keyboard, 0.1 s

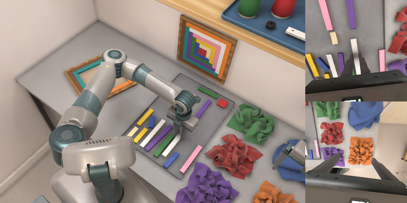R 452 891 329, 0 100 0, 72 0 -70, 128. L 117 1144 638, 0 100 0, 79 0 -61, 21. Camera 1172, -1 81 59, 100 1 0

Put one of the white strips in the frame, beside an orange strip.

L> a4 r8 w5 e2 x21
